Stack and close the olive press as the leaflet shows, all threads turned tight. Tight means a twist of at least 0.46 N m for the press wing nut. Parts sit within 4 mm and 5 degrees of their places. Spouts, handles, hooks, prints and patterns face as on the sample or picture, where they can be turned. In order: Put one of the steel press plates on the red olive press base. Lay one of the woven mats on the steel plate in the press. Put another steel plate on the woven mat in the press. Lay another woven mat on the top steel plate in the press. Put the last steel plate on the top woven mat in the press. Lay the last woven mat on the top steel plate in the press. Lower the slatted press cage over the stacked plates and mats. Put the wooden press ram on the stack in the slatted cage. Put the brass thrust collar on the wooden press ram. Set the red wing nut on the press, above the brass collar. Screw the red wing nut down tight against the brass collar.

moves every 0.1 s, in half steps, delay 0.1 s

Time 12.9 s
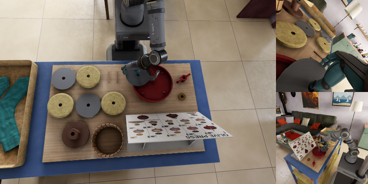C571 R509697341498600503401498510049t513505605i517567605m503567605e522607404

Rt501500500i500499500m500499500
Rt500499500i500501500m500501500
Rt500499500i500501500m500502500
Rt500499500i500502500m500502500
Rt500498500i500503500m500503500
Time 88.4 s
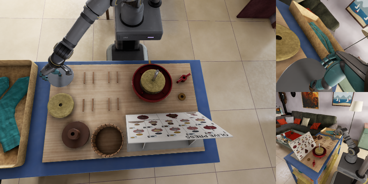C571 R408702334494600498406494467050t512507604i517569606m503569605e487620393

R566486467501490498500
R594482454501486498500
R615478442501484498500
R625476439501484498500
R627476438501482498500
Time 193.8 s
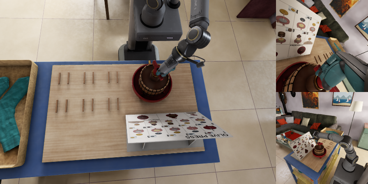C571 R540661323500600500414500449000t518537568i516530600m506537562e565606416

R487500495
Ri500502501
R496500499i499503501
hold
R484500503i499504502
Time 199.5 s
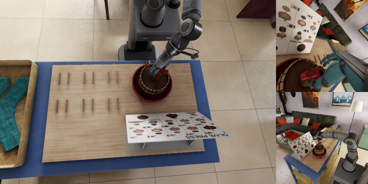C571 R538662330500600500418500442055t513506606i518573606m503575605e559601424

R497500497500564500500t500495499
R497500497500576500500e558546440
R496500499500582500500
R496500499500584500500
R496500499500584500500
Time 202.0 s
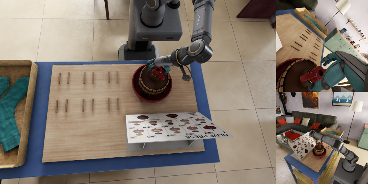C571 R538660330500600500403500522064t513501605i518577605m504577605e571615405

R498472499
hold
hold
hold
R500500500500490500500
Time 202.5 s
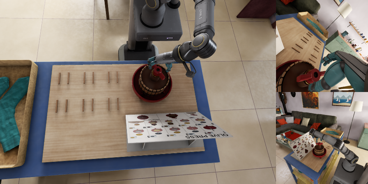C571 R537656330500600499402500520064t513501604i518577605m504577605e571615405

R500502500500476500500
R500502500500454500500
R500502500500436500500e482454561
R500500500500416500500
R501502503500400500500
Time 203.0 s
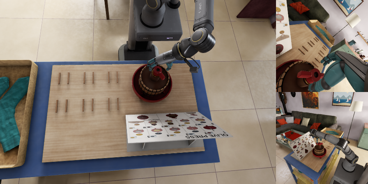C571 R538656330500600500401500487064t513501604i518577605m504577605e568608414

R501502503500386500500e400432591
R503504503500380500500
R502504501500376500500
R502506501500376500500e307480550
R502504501501376498500
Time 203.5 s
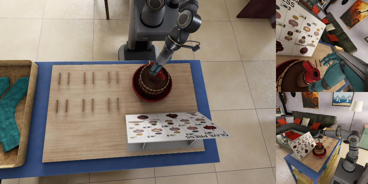C571 R538656331500600500444500417064t513501604i518577605m504577605e540597430

R501500503501376498500
R500498504498376499500
R499500504500376500500
R497500503500376500500
R496502500501376498500
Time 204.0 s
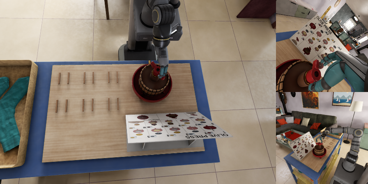C571 R539656332500600500521500402064t513501604i518577605m504577605e510604432

R496502500501378498500
R496502500501382498500
R497502501500394500500
R497502501500408500500
R497502501500430500500
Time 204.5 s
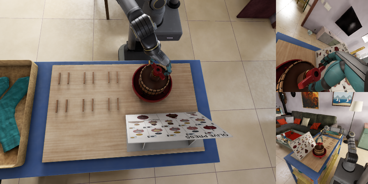C571 R538656332500600500587500450064t513501604i518577605m504577605e490626416

R499504502500448500500
R500510500500468500500
R500516500
R500520500500494500500
R500522500
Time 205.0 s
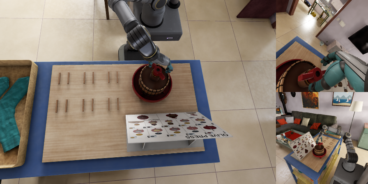C571 R538659332500600500598500479064t513501604i518577605m504577605e491633407

R498522499
R498522499500502500500e491512501
R500516500500516500500e489504513
R503508499500532500500e488492527
R503502499500554500500e491472548
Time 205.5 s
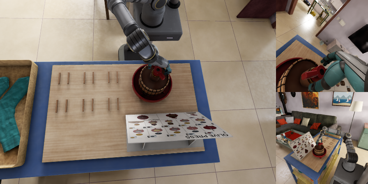C571 R538663332500600500596500472064t513501604i518577605m504577605e489634409

R503500499500568500500
R503500499500568500500
R503500499500562500500
R501500498500554500500
R501500498500548500500
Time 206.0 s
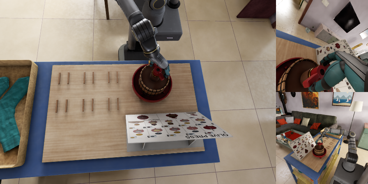C571 R538663332500600501574500433064t512501604i518577605m504578605e490624420

R501500498500536500500t501501500
R501500498500524500500
Rt502501500
Rm499499499
hold
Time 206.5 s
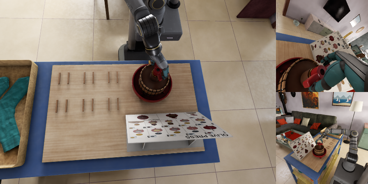C571 R539663332500600501562500421064t512501604i518577605m504578605e493619423

hold
Rm499499500
hold
R501498498
hold
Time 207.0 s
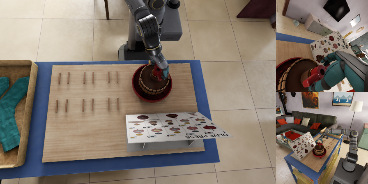C571 R539663332500600501562500421064t513501604i518577605m503577605e493619423

hold
R501498498500516500500e507488511
R501498498500532500500
R501498498498546499500m500500501
R501500498500548500500
R501500498500548500500
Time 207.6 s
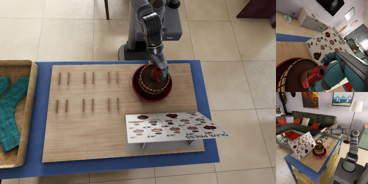C571 R539663332500600500544500410064t511501604i518577605m504578606e497614427

R501500498500544500500t503501501m499499500
R501500498500532500500t505501501
R499500497
R499500497500508500500t508502501m497498500
Rt506505501i500497501m498498500
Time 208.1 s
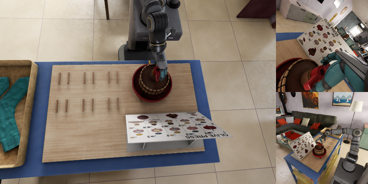C571 R539663331501600500526500404065t508500604i518577605m505578606e504608429

Rt505512501i500492501m498496500
Rt505519500i500488500m498494499
R499500497500510500500t505521500i500489499m498493499
R500500496499522502500t505517500i500496500
R500498496499526502500t506509500i500503500m498495499
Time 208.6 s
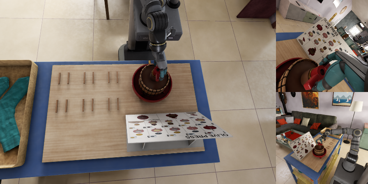C571 R539663331501600500525500403052t506507604i518565605m506578605e504608430

Rt507504501i500506501m497496500
R499498497500512500500t507501501i500506500m497497500
Rt508500501i500505500
Rt508500501i500504500m497498500
R499500497t508499501i500503500
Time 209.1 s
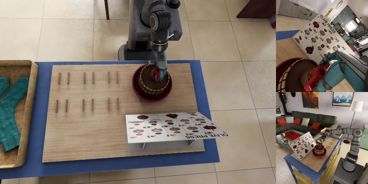C571 R539663331500600500516500401058t504505604i518572606m507578605e509605431

Ri500503500m496498500
Rt508499501
R498498499500506500500t508502501i500500499
R498498499500516500500t508506501i500496500m496496500
R498498499500524500500t509510501i500494500m497495500
R499500497500524500500t509506501i500497500m496496500
Rt509503501i500501500m496497500
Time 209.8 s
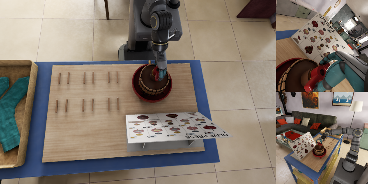C571 R539663331500600500510500400056t503506604i518571606m508578605e512603431

Rt510501501i500503500
Rt510500501i500504500m495498500
Rt510499501
Ri500503500
R496498499502500501500t510499501
R498498499502490501500t510499501
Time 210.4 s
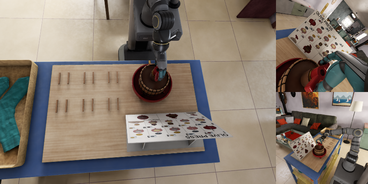C571 R539663331501600500507500400060t503504604i518574606m508578605e513603431

R497498501500474500500
R497500501499458502500t509499501i500501500m496499500
R497498501499444502500
R497500501500434500500
R497488501500436500500t502499500
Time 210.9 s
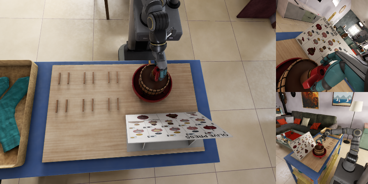C571 R539663331500600500528500404061t510503605i518576606m504578605e504608429

R499468504500446500500t501498500i500501500
R499438515500464500500
R499412538e489508517
R496406552e498496535
R496416556e500492540
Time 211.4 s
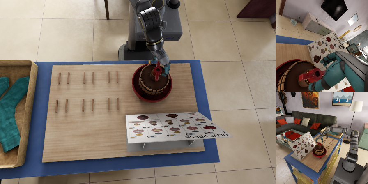C571 R538655334500600500559500420063t513501605i518577606m503577605e494617426

R497440542
hold
R499488508
hold
hold
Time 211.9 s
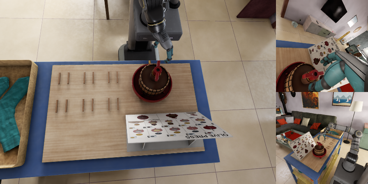C571 R538643342500600500560500420063t513501605i518577606m503577605e494616432

hold
hold
hold
hold
hold
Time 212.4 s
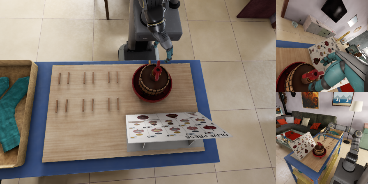C571 R538643342500600500560500420063t513501605i518577606m503577605e494616432

hold
hold
hold
hold
hold
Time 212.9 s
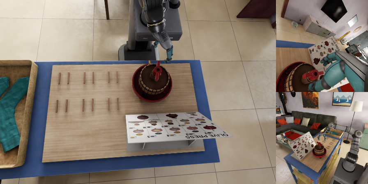C571 R538643342500600500560500420063t513501605i518577606m503577605e494616432

done
